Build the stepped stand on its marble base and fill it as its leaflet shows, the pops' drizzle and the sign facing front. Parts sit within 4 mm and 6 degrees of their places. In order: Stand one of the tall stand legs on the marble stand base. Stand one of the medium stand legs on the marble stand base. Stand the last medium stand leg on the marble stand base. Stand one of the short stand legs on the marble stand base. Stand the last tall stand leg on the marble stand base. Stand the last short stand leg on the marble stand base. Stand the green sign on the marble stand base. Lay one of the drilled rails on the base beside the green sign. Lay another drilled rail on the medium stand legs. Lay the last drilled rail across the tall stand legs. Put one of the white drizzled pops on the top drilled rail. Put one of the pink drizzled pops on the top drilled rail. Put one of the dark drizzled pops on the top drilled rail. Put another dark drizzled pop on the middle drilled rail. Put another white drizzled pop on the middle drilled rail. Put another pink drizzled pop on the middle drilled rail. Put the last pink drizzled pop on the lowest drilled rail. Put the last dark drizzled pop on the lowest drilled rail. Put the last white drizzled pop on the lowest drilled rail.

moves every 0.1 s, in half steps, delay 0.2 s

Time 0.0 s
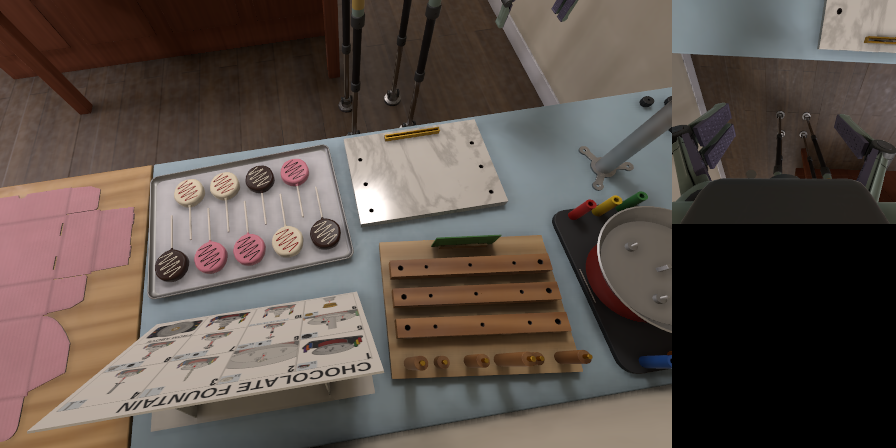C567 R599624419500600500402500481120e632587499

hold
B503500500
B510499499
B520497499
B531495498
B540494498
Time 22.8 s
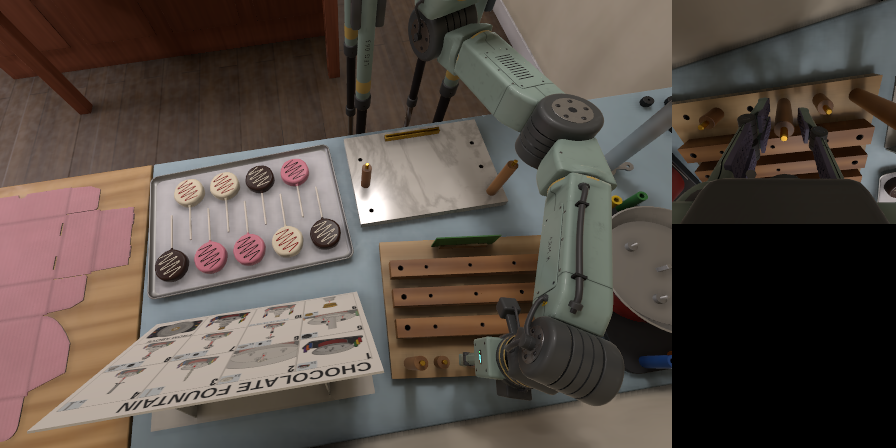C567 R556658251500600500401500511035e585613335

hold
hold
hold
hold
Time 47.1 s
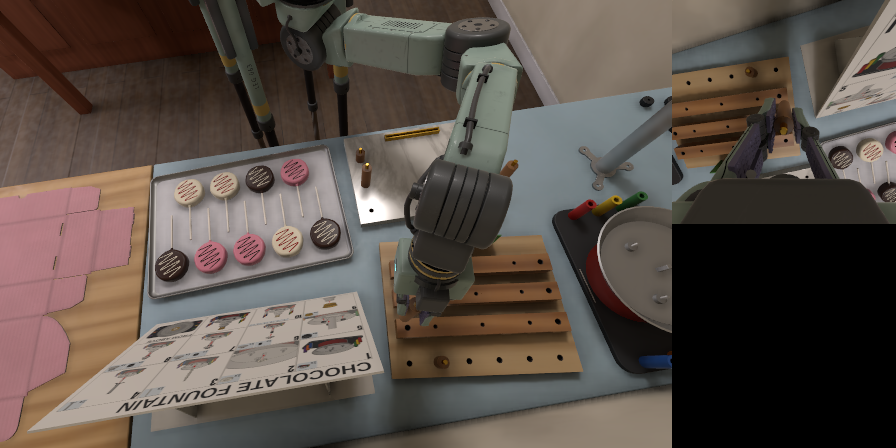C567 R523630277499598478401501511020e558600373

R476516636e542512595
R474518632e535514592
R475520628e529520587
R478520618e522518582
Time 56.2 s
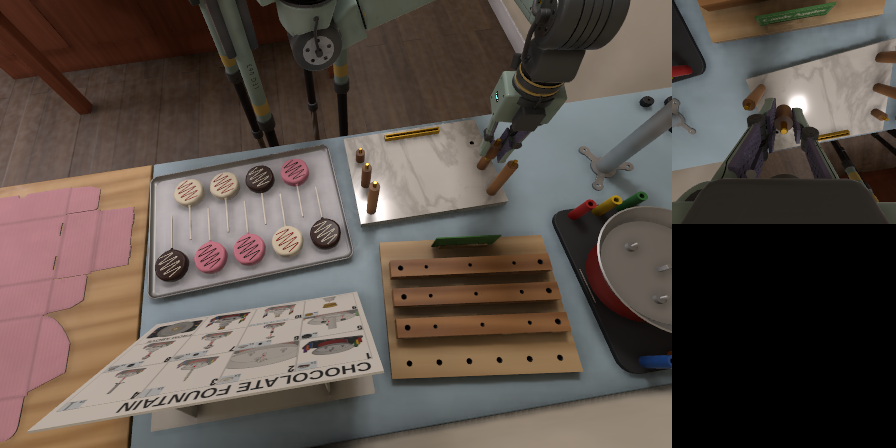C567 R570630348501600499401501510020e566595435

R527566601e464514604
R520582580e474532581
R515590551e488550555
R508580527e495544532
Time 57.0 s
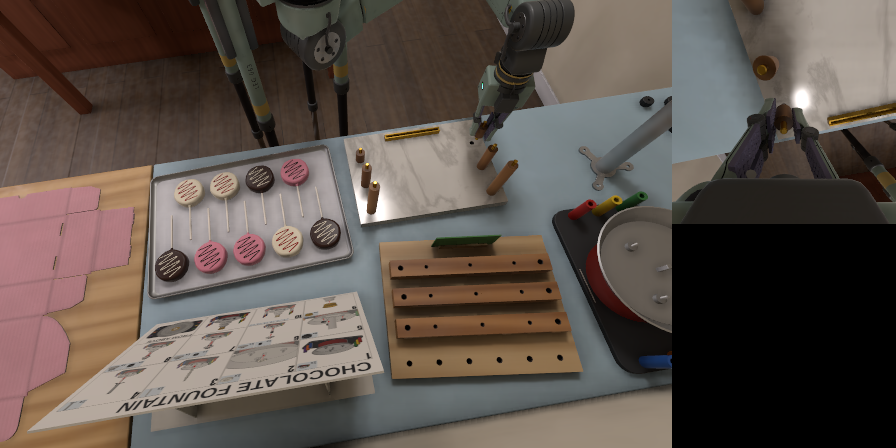C567 R578656373500600500401500511020e559608461

hold
hold
hold
R501510510
R501518518502500500500
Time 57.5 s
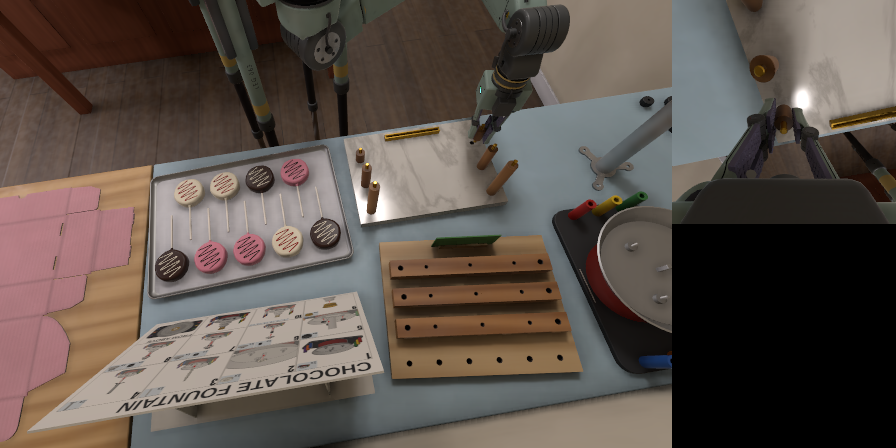C567 R578657373500600500401500511020e559608461

R502522514
R501520504
R498526500
R498530500
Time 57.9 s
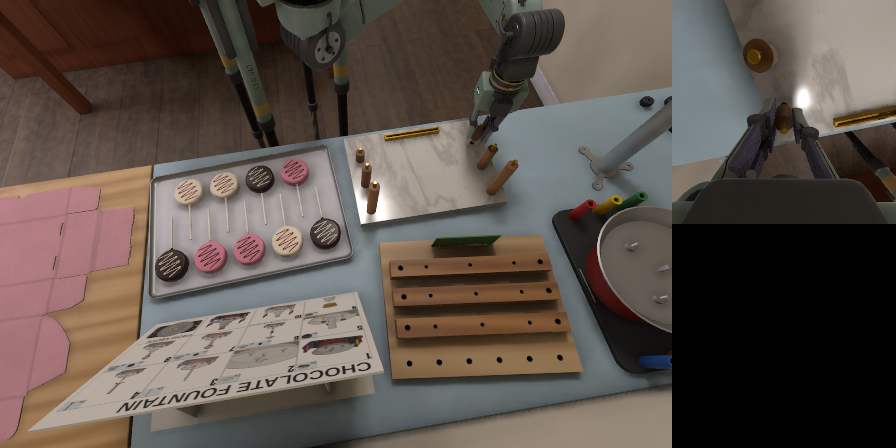C567 R578661375500600501401500511020e559611463

R498522500
Re500500500
hold
R500500500
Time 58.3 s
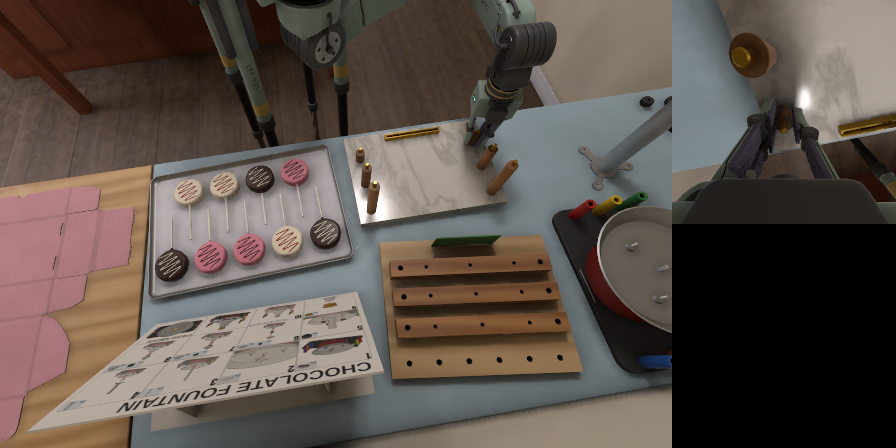C567 R578666375500600501401500511020e559612463

R500500500500500500516
hold
hold
hold
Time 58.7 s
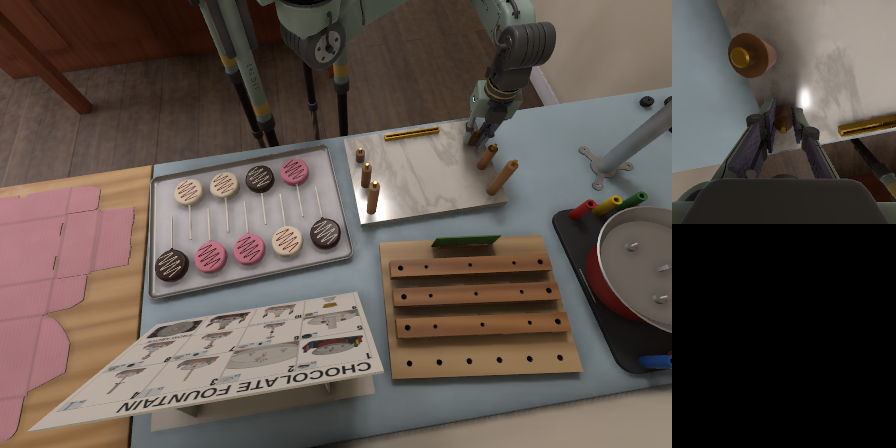C567 R578666375501600501401500511027e559612463

hold
R500500500
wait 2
R500478500500504500500
R500454500500508500500
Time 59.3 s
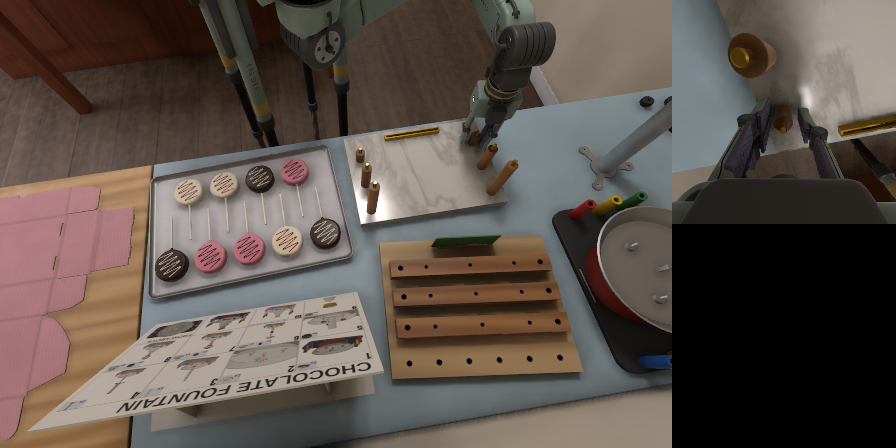C567 R578666375500600501401500511036e559612463

R499428496500520500500e500468488
R498414490500536502500e501460482
R494400473500552502500e501436466
R489404454500562500482e505432450
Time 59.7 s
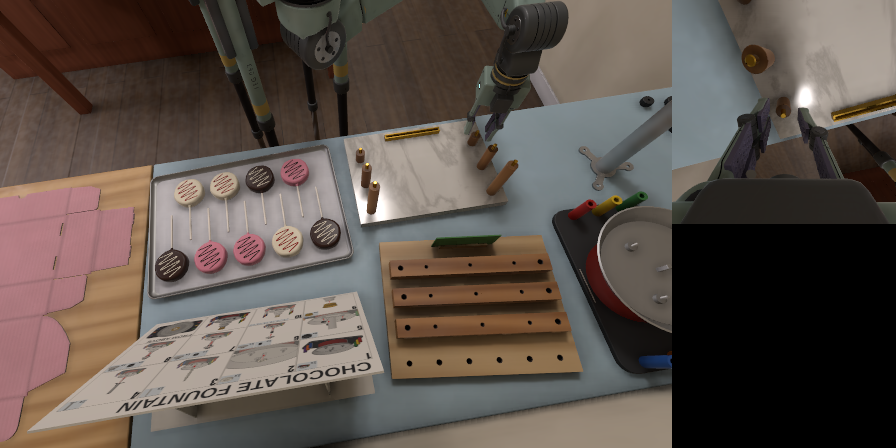C567 R577652374500600501403500526036e559606461

R481416426500570500500e519448428
R475444407500570502500e532476408
R473476393500566502500e536494396
R471498382500562500500e535504386
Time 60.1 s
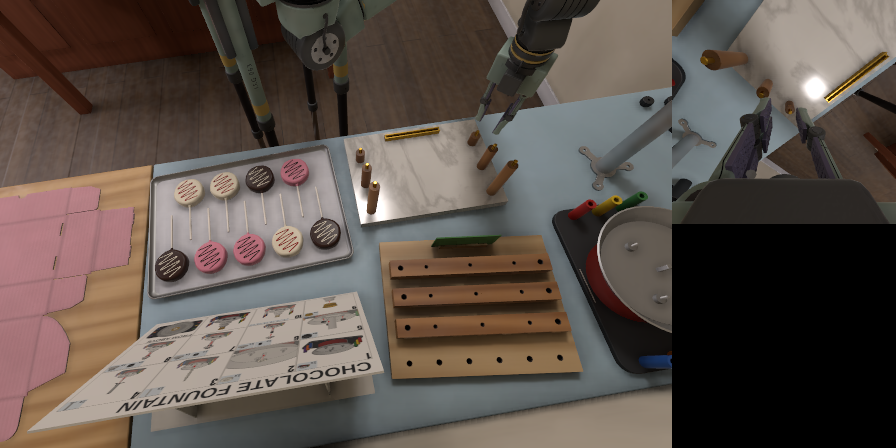C567 R574636363500600501422500562028e560597452

R469516380498554500500e529512385
R469528382498550500500e520514390
R471536384498548500500e514520391
R471542384498548500500e508524390
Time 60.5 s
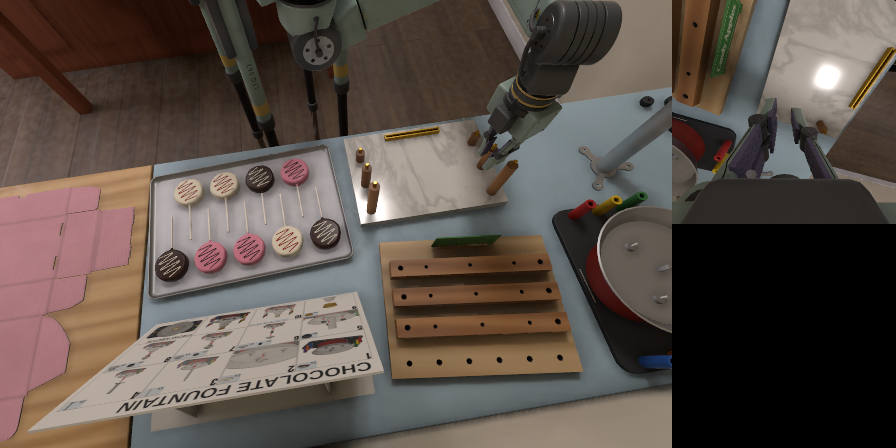C567 R567636336499600501459499591018e568597423

R473546397498542500500e502526403
R477548412498536500500
R485546439498524500500
R493542467498512498500
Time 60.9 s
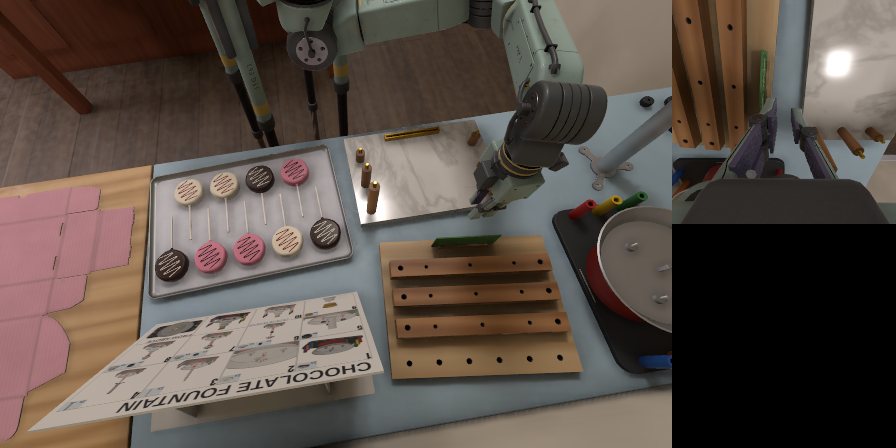C567 R561645314499600501490499600018e569602402

R498526486
R499510496498502500500
hold
hold
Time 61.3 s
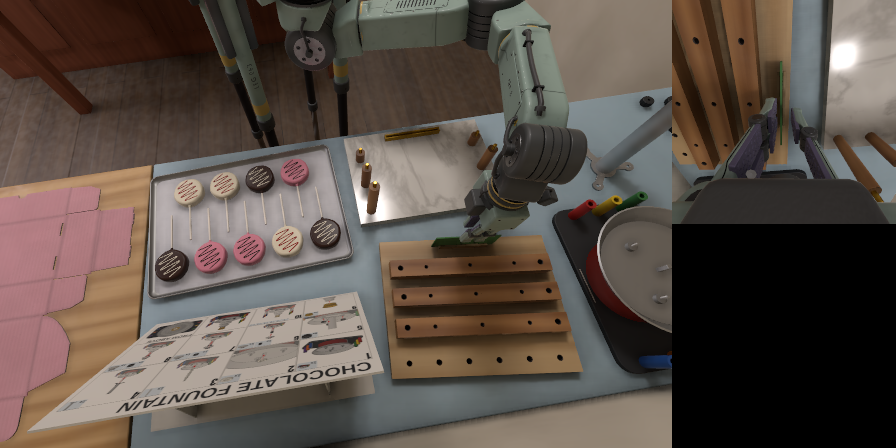C567 R560651309500600501496499600018e569606398

R505512497
R507522493
R505530495
R500534498e502510500
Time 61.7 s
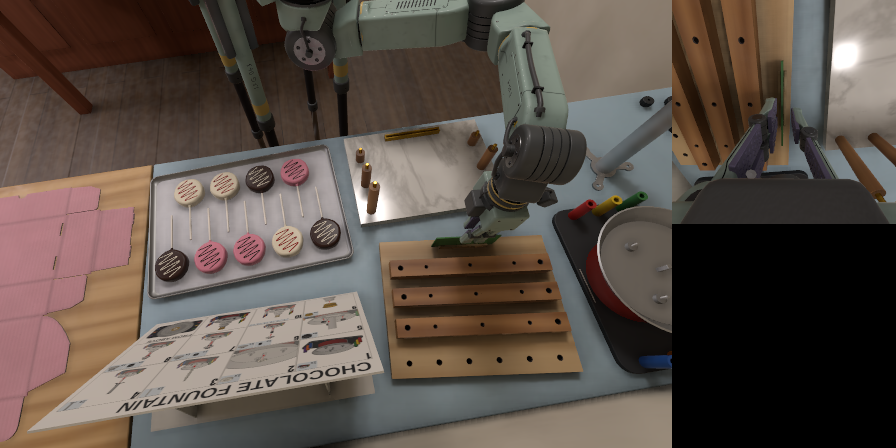C567 R561653309500600500496500600018e569607398

R500534500
R500528500
R500516500
hold
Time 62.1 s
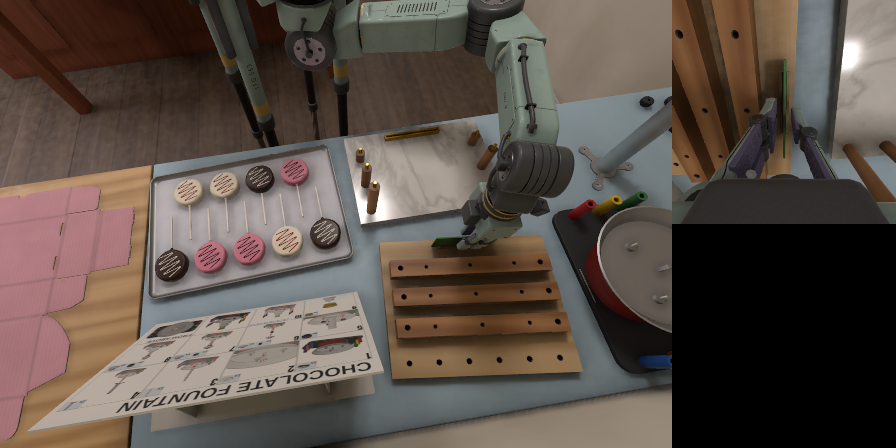C567 R561660308500600500496500600018e570610398

hold
R500500500500500500482
hold
hold
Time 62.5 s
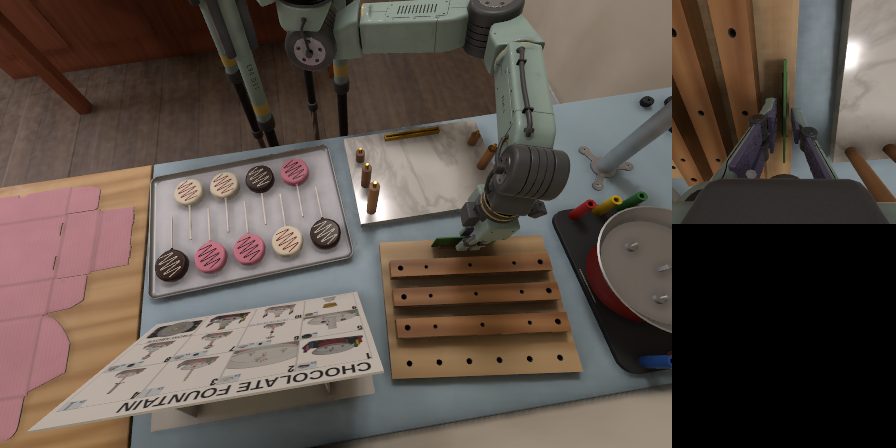C567 R561660308500600500496500600017e570610398

hold
hold
hold
hold
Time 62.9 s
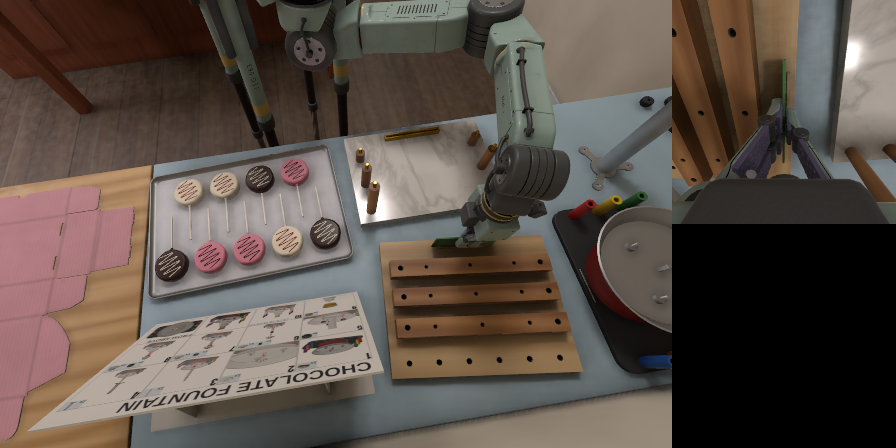C567 R561660308500600500496500600002e570610398

hold
R500488500
R500474500
R500466500
R499466504
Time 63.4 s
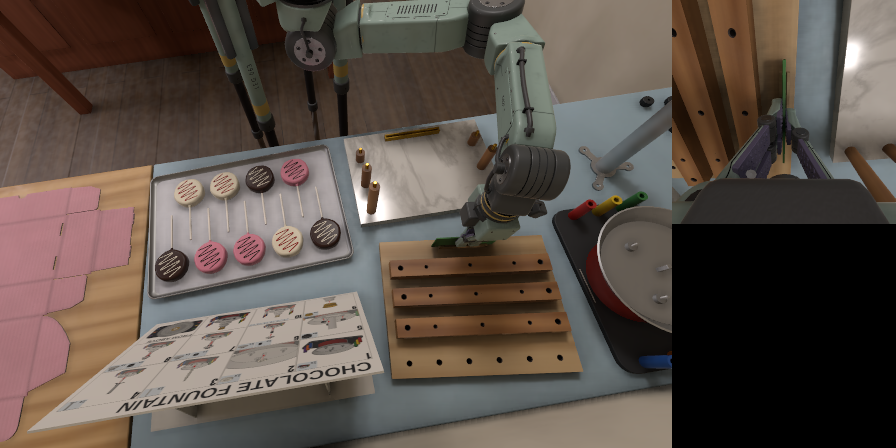C567 R561659308500600500496500600002e570609398

R495474519e499482518
R488484541500498500500e504486539
R482488570500496500500e508492566
R476490595500494500500e509496590
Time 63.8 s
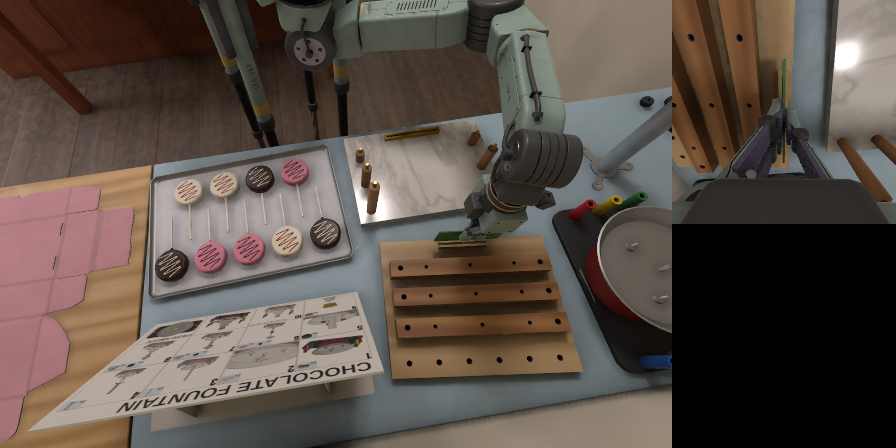C567 R561653311500600500496500600002e570606402

R469494615502494502500e505500606
R466496622502494502500e498500611
R465496624502494502500e491506614
R468496623e483506613
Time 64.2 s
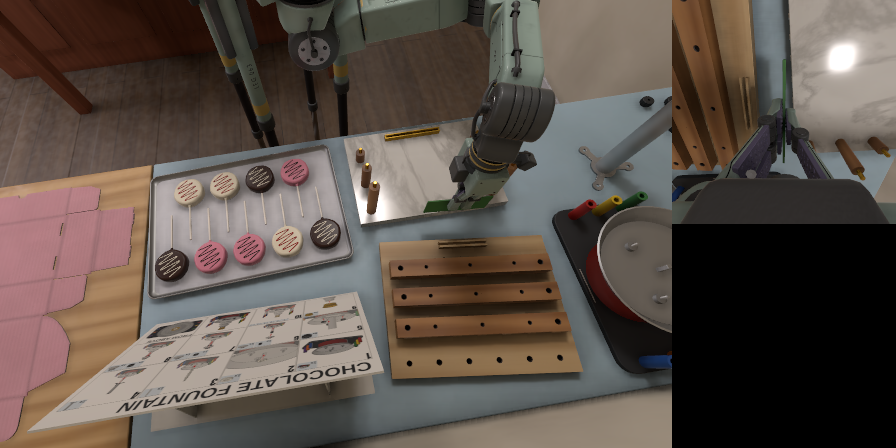C567 R555651332501600499492501600002e571606423

R467498625504496503500e474506618
R467500625504494503500e455482625
R467502616502494502500e446482621
R471504603502494502500e448500605
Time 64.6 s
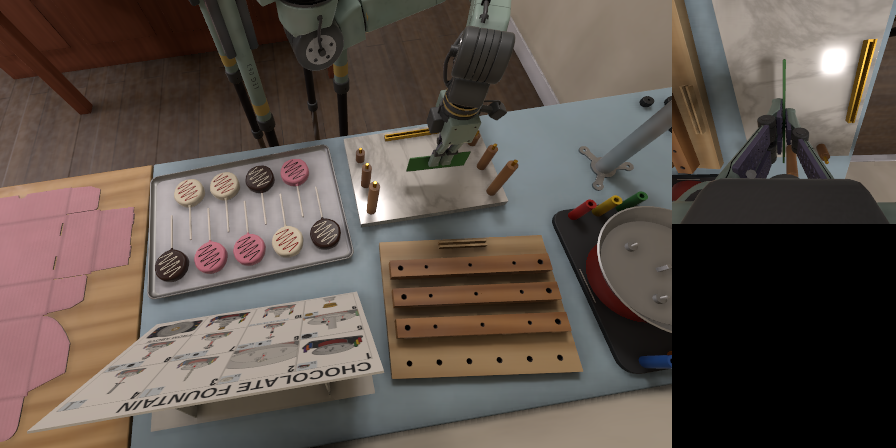C567 R548650358500600499489501599002e565605449

R478506580e460516577
R486510553e473514548
R492512525502498500500e486508524
R497512508
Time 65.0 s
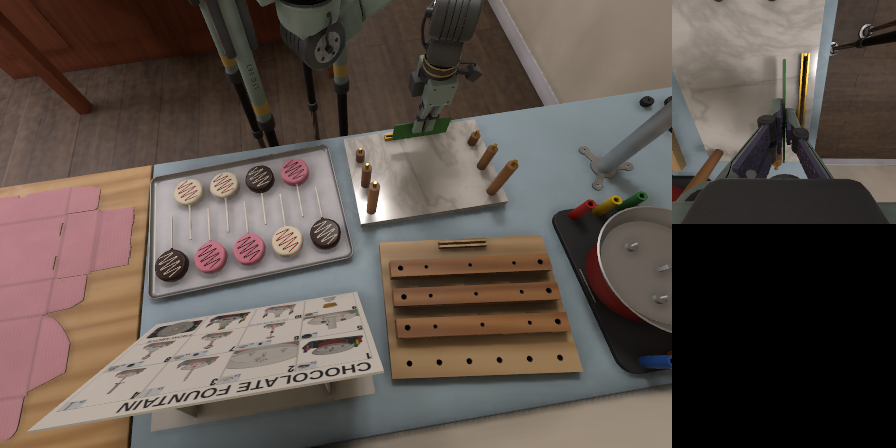C567 R543651377500600499485501599002e556607466

R500508500
hold
hold
hold
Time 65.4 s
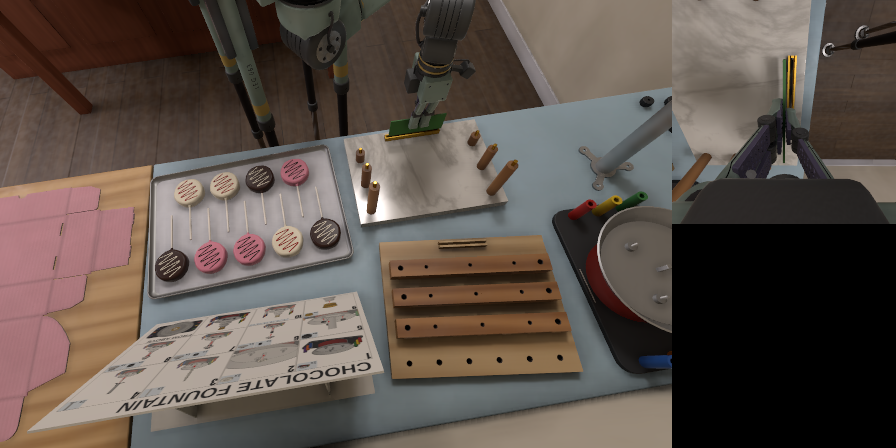C567 R542653379500600500484500599002e555607467

R498508512
R497516522
R497520518
R499518506
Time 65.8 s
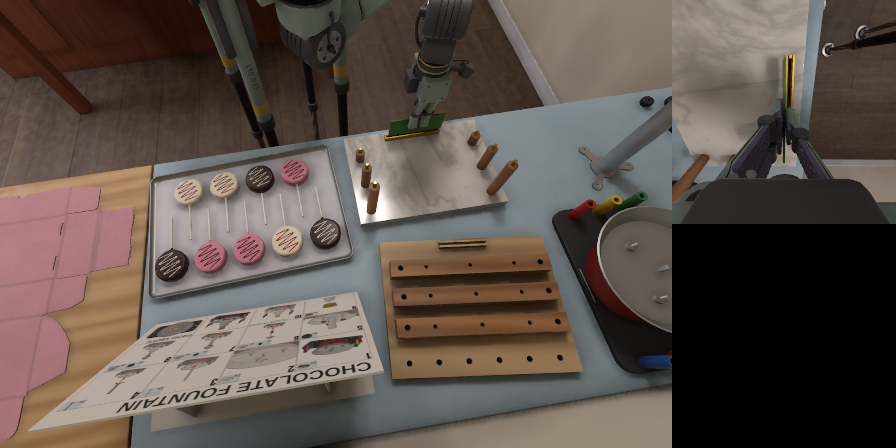C567 R542655381500600500484500599002e554609470

R500522500
R500526498500502500500
R500520500
R500508500
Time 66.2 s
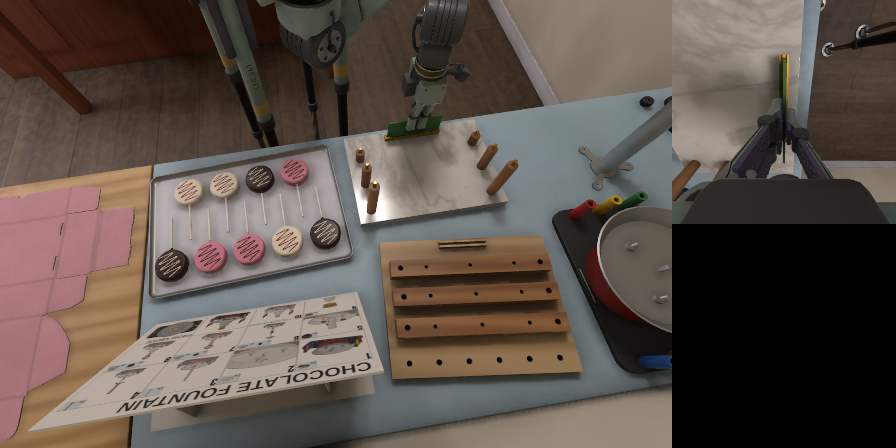C567 R542659382500600500485500599002e554611471

hold
hold
R500502500500500500512
hold
hold
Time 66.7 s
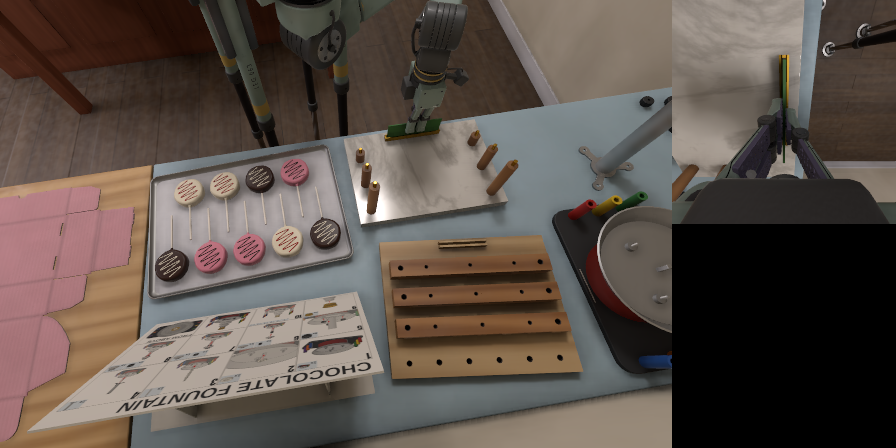C567 R542660382500600500485500599002e554613471

hold
hold
hold
hold
